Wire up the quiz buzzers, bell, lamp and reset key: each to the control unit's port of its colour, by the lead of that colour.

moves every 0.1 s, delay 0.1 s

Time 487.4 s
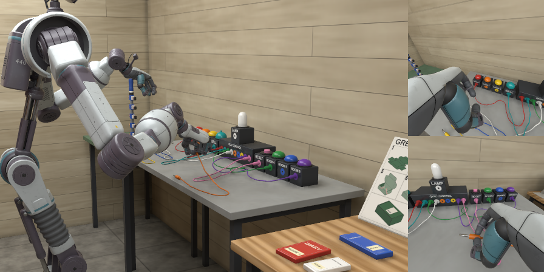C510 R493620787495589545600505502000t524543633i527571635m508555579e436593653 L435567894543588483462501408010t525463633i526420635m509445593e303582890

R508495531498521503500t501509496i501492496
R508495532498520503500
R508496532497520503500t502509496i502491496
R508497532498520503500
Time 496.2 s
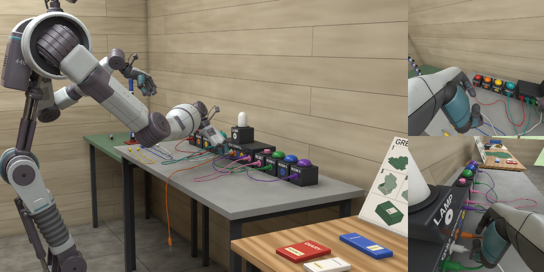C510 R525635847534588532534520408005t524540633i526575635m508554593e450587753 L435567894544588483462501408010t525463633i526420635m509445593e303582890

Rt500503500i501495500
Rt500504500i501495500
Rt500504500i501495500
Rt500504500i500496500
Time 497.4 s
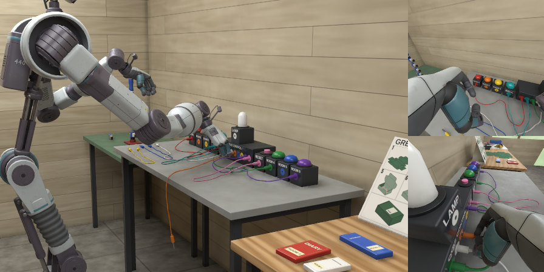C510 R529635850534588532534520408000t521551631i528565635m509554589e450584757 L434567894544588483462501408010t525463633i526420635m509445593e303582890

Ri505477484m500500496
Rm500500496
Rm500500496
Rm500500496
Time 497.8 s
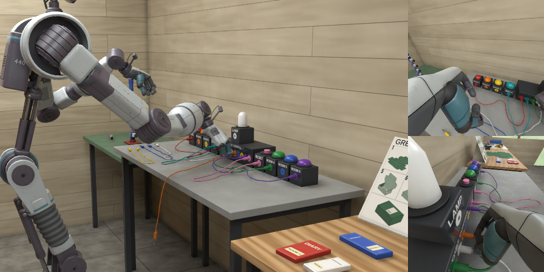C510 R529635850534588532534520408000t520552630i528565635m509554585e450584757 L434567894544588483462501408010t525463633i526420635m509445593e303582890

hold
Rm500501497
hold
hold
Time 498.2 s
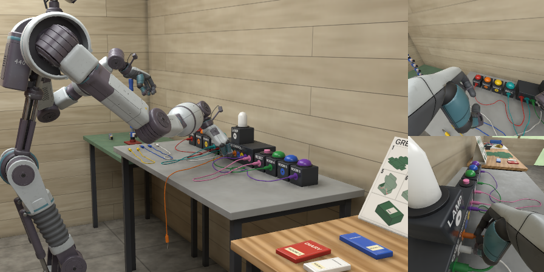C510 R529635850534588532534520408000t520552630i528565635m509555580e450584757 L434567894544588483462501408010t525463633i526420635m509445593e303582890

hold
hold
hold
R504500502e504497499
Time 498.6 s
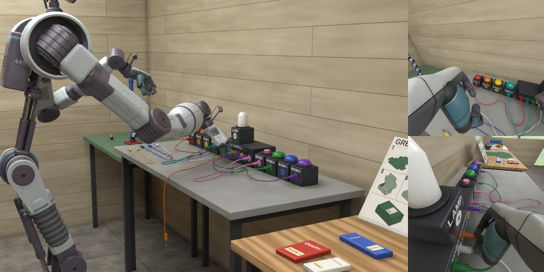C510 R529635850534588532534520408000t520552630i528565635m509555579e450584757 L434567894544588483462501408010t525463633i526420635m509445593e303582890

R499500500e503500495
R499501499
R499500500t507520488m500501499
Rt506513493i503486490m500500502
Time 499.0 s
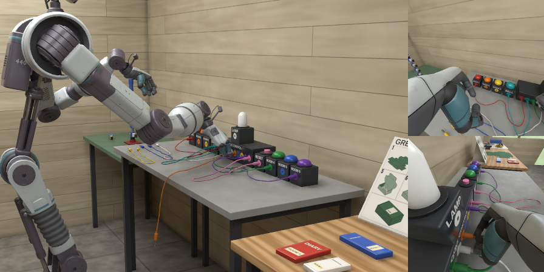C510 R529635849534588533534521408000t521551631i528564635m509555579e451584755 L435567894543588483462501408010t525463633i526420635m509445593e303582890

Rt504498499i500503497m500498508
R500500501t503487503i498515500m500500510
Rt503485503i498517501m500500508
Rt502487502i497516502m500501504
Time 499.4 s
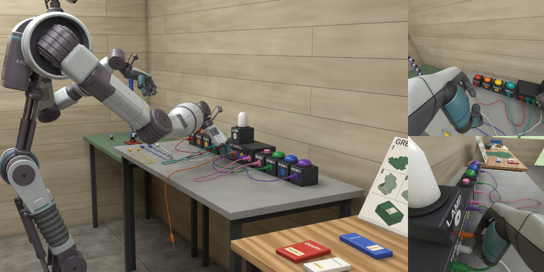C510 R528635850534588533534521408000t524544632i528570633m509555588e451584756 L435567894543588483462500408010t525463633i526420635m509445593e303582890

Rt501490502i498514503m500500503
Rt500492502i499505501m500500503
R500499500i500498500
R498493499i500496500
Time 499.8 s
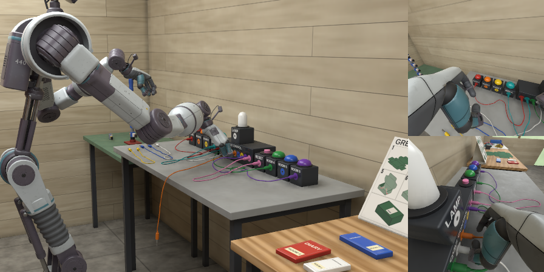C510 R528635849534588533534521408014t525535633i525584635m509555592e451584755 L435567894544588483462501408010t525463633i526420635m509445593e303582890

R496487497
R492482493499500499500t499502500i500498500
R487480491t499504500
R482480488497500499500t500504499
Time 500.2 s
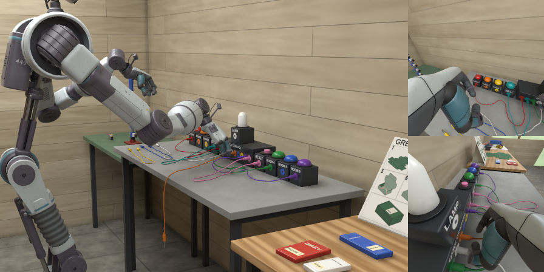C510 R526629847534588532535520408014t524533634i526580635m509555593e452586752 L435567894544588482462500408010t525463633i526420635m509445593e303582890

R479481488496500499500
R480485490496500499500e501504490
R485489493
R493493496
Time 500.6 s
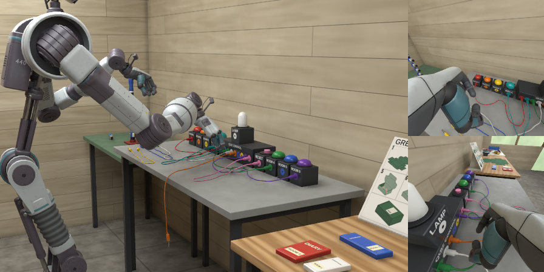C510 R517622843536589528535515408010t524536633i526580635m509555593e452588747 L435567894544588482462500408010t525463633i526420635m509445593e303582890

R497498498499500500500
hold
hold
hold
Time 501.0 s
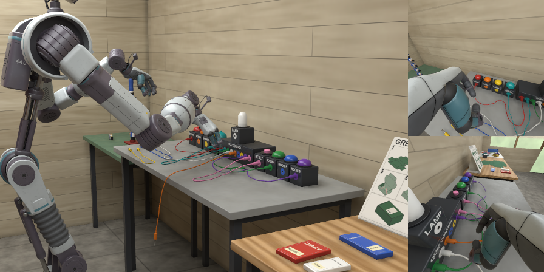C510 R516621842536589527535514407010t524536633i526580635m509555593e452589747 L435567894544588483462501408010t525463633i526420635m509445593e303582890

hold
hold
hold
hold
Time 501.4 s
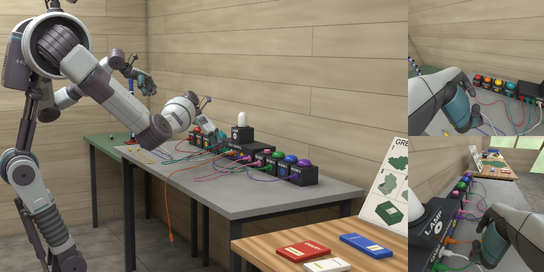C510 R516621842536589527535514407010t524536633i526580635m509555593e452588747 L435567894544588483462501408010t525463633i526420635m509445593e303582890

hold
hold
hold
hold
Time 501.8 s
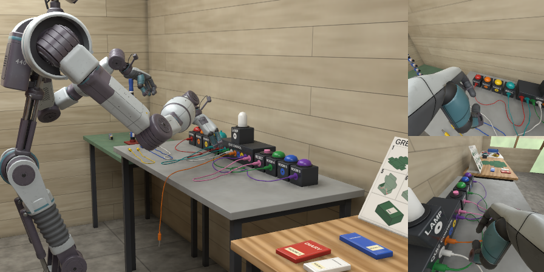C510 R516621842536589527535514407010t524536633i526580635m509555593e452588747 L435567894544588483462501408010t525463633i526420635m509445593e303582890

hold
hold
hold
hold
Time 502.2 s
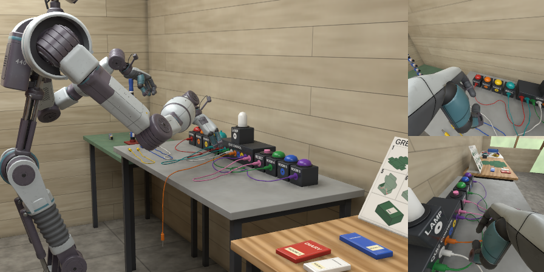C510 R516621842536589527535514407010t524536633i526580635m509555593e452588747 L435567894544588483462501408010t525463633i526420635m509445593e303582890

hold
hold
hold
hold
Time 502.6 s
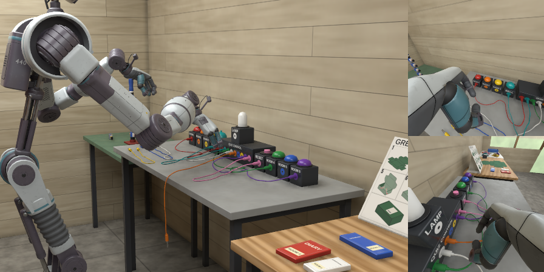C510 R516621842536589527535514407010t524536633i526580635m509555593e452588747 L435567894544588483462501408010t525463633i526420635m509445593e303582890

hold
hold
hold
hold
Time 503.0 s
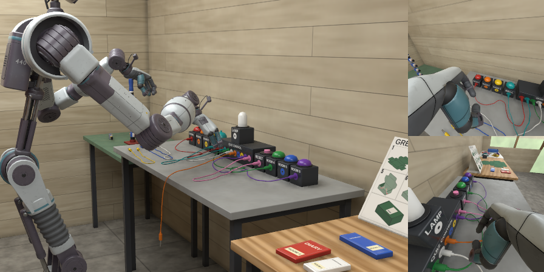C510 R516621842536589527535514407010t524536633i526580635m509555593e452588747 L435567894544588483462501408010t525463633i526420635m509445593e303582890

hold
hold
hold
hold
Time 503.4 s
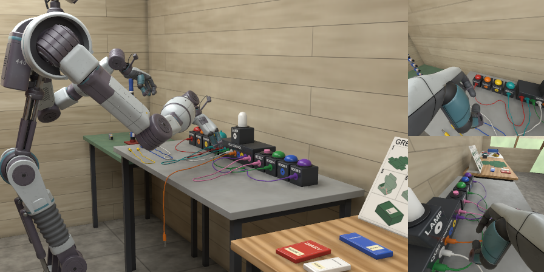C510 R516621842536589527535514407010t524536633i526580635m509555593e452588747 L435567894544588483462501408010t525463633i526420635m509445593e303582890

hold
hold
hold
hold
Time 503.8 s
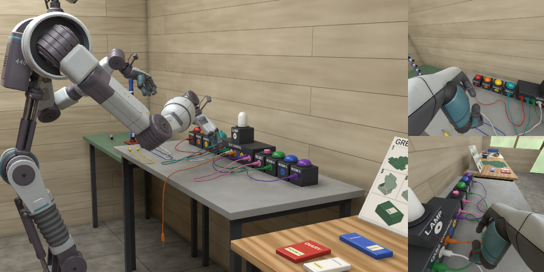C510 R516621842536589527535514407010t524536633i526580635m509555593e452588747 L435567894544588483462501408010t525463633i526420635m509445593e303582890

hold
hold
hold
hold
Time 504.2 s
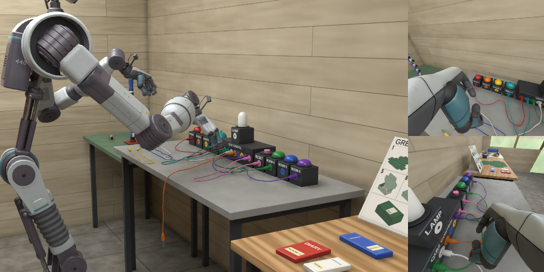C510 R516621842536589527535514407010t524536633i526580635m509555593e452588747 L435567894544588483462501408010t525463633i526420635m509445593e303582890

hold
hold
hold
hold
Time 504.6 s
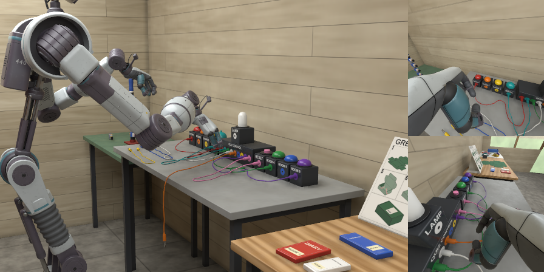C510 R516621842536589527535514407010t524536633i526580635m509555593e452588747 L435567894544588483462501408010t525463633i526420635m509445593e303582890

hold
hold
hold
hold
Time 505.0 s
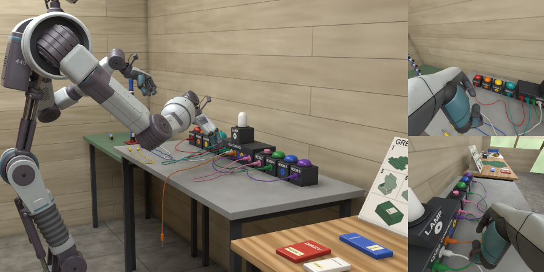C510 R516621842536589527535514407010t524536633i526580635m509555593e452588747 L435567894544588483462501408010t525463633i526420635m509445593e303582890

hold
hold
hold
hold
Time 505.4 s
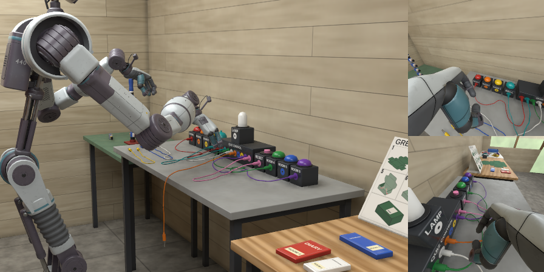C510 R516621842536589527535514407010t524536633i526580635m509555593e452588747 L435567894544588483462501408010t525463633i526420635m509445593e303582890

hold
hold
hold
hold
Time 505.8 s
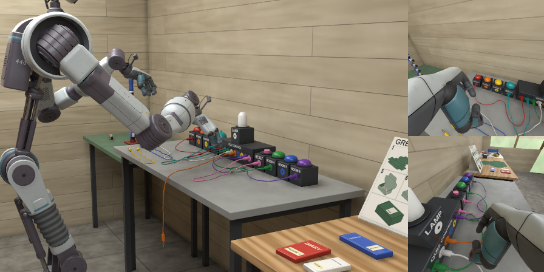C510 R516621842536589527535514407010t524536633i526580635m509555593e452588747 L435567894544588483462501408010t525463633i526420635m509445593e303582890

hold
hold
hold
hold
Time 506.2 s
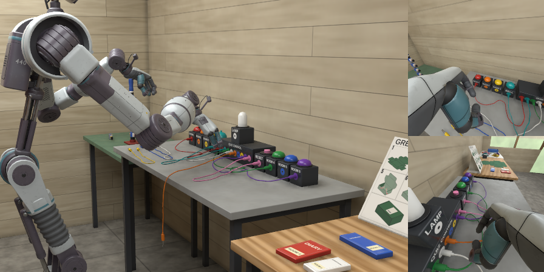C510 R516621842536589527535514407010t524536633i526580635m509555593e452588747 L435567894544588483462501408010t525463633i526420635m509445593e303582890

hold
hold
hold
hold
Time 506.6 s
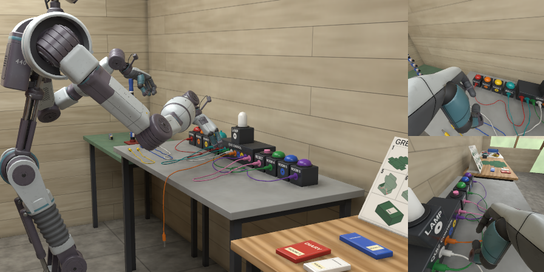C510 R516621842536589527535514407010t524536633i526580635m509555593e452588747 L435567894544588483462501408010t525463633i526420635m509445593e303582890

hold
hold
hold
hold
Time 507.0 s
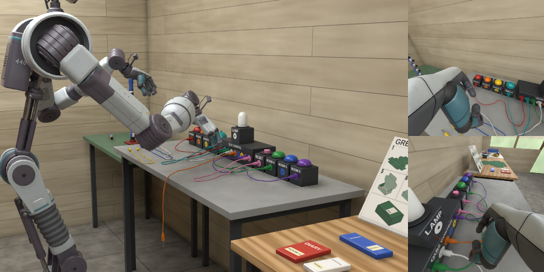C510 R516621842536589527535514407010t524536633i526580635m509555593e452588747 L435567894544588483462501408010t525463633i526420635m509445593e303582890

hold
hold
hold
hold
R498499488500498500500
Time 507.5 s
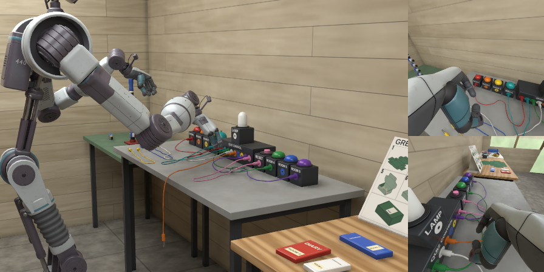C510 R516621842536589527535514407010t524536633i526580635m509555593e452588747 L435567894544588483462501408010t525463633i526420635m509445593e303582890

R495497476499496500500
R493497467499495499500
R493497466500495499500e508506459
R493497466500495499500e528487451
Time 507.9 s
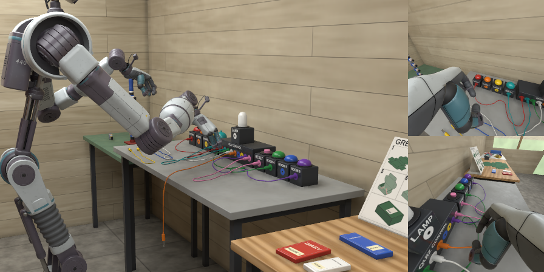C510 R514620832536589529540513409010t524536633i526580635m509555593e453592733 L435567894544588482462501408010t525463633i526420635m509445593e303582890

R492495459499494500500e538475442
R490495449498493500500e527481436
R488497443498492500500e511492434
R487495443498492500500e503496435
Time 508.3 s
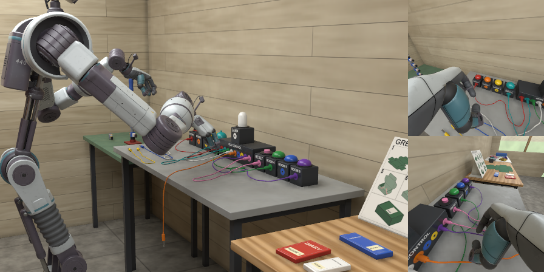C510 R511619817535589530547511413010t524536633i526580635m509555593e463586715 L435567894544588482462500408010t525463633i526420635m509445593e303582890

R487494443498492500500e500494435
R488495444498492499500e497491434
R489495444499491499500e495487433
R488495444499491499500e493482432
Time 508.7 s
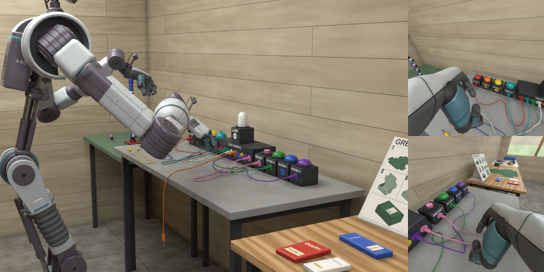C510 R505617793533589532557508419010t524536633i526580635m509555593e464584687 L435567894544588482462501408010t525463633i526420635m509445593e303582890

R488495443499492499500e491478433
R488495444499492499500e488474434
R488496444498492499500e485469433
R487496444498492499500e483463434
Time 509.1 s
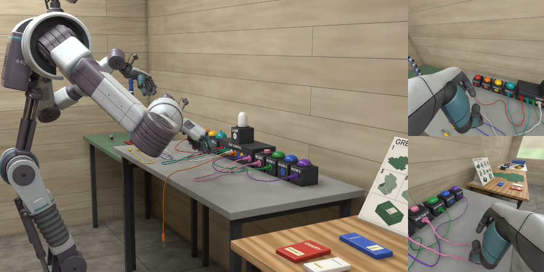C510 R499614767530589535568506427010t524536633i526580635m509555593e458572652 L435567894544588482462500408010t525463633i526420635m509445593e303582890

R488496444499492499500e480456434
R487499444499491499500e478451435
R488501444499491498500e476444439
R488505444499492499500
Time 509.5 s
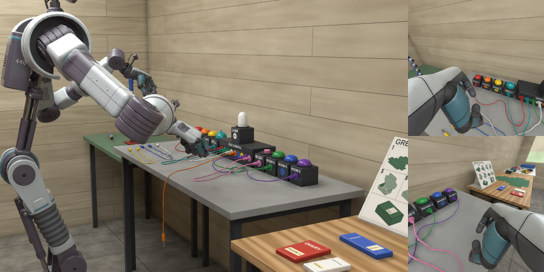C510 R495613747528589537576503435010t524536633i526580635m509555593e452557632 L435567894544588482462501408010t525463633i526420635m509445593e303582890

R489508445500492499500
R488512448500492499500
R490511457499493499500
R493508468499495499500
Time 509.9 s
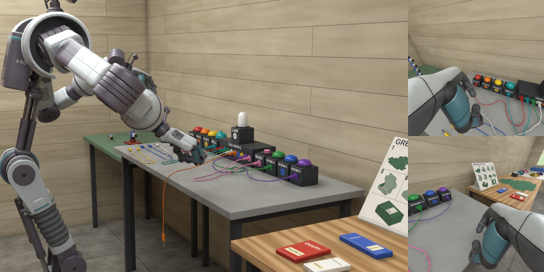C510 R489617722525588539584501445010t524536633i526580635m509555593e440527609 L435567894544588482462501408010t525463633i526420635m509445593e303582890

R496506482
hold
hold
hold
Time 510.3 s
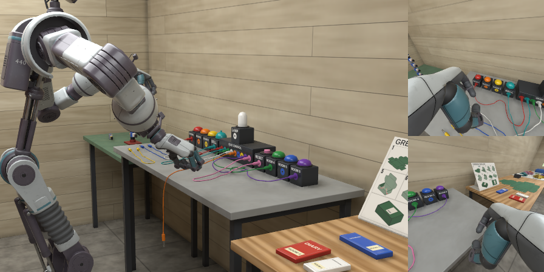C510 R488619715524588540585500448010t524536633i526580635m509555593e438522606 L435567894544588483462501408010t525463633i526420635m509445593e303582890

hold
B500502500
B500506500
B500510500
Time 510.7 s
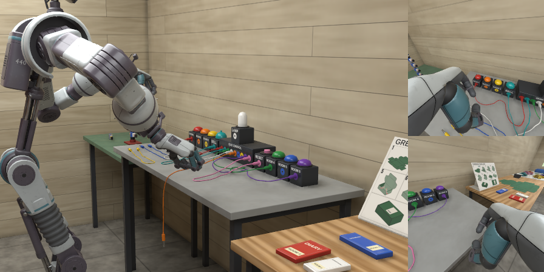C510 R488619716524589540585500448010t524536633i526580635m509555593e438522607 L434567894544588483462501408010t525463633i526420635m509445593e303582891

B500514500
B499519500
B499523500
B499527501
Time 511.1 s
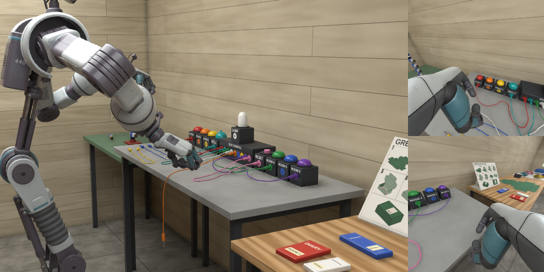C510 R485619721524589540585500448010t524536633i526580635m509555593e434522614 L431567900543588483462501408010t525463633i526420635m509445593e299582898

B500530501
B500533500
B499535500
B499537500
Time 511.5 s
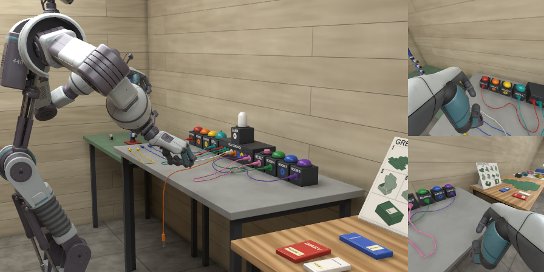C510 R478619733524589540585500448010t524536633i526580635m509555593e428522626 L425567911544588483462501408010t525463633i526420635m509445593e292582909

B499538501
B499539501
R500500500 B499540501
B499540500
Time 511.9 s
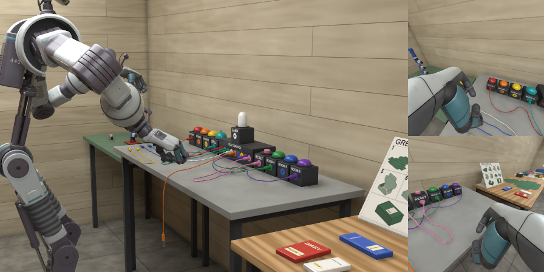C510 R472619745524589540586500448010t524536633i526580635m509555593e422522636 L418567924544588483462501407010t525463633i526420635m509445593e286582920

B500539500
B500537500
B499535500
B499533500
